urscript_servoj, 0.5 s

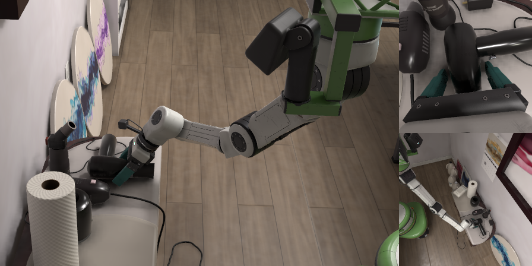R joints 62 35 -13 36 -135 53 -72, 802 -433 26, 59 0 -80, 0 -100 -1, 88. Torso joints 220. Camera 658 1196 1199, -5 -85 -53, -100 2 6
servoj([1.0871, 0.6069, -0.2336, 0.6255, -2.3528, 0.9262, -1.2583])
rq_move(16)
set_torso([0.220])

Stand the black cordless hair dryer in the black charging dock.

servoj([1.0873, 0.6065, -0.2345, 0.6266, -2.3530, 0.9259, -1.2572])
rq_move(122)
